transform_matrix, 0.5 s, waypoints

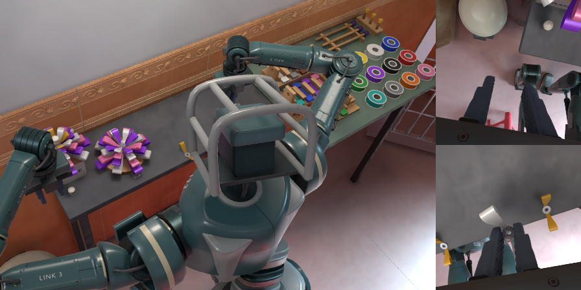R 379 -290 901, -1 0 -100, -17 -99 0, 14. L 340 305 949, 1 0 -100, -6 -100 0, 35. Base. Camera -297 422 1943, 42 -44 -79, -61 -78 11
right matrix: 0.985 -0.172 -0.007 0.379 -0.172 -0.985 -0.002 -0.290 -0.007 0.003 -1.000 0.901; gripper: 0.014
left matrix: 0.998 -0.055 0.007 0.340 -0.055 -0.998 -0.001 0.305 0.007 0.001 -1.000 0.949; gripper: 0.035
base: 0.000 0.000 0.000

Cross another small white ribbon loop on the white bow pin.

right matrix: 0.988 0.152 -0.005 0.419 0.152 -0.988 -0.002 -0.102 -0.005 0.001 -1.000 0.899
left matrix: 0.998 -0.055 0.007 0.340 -0.055 -0.998 -0.002 0.305 0.007 0.002 -1.000 0.949
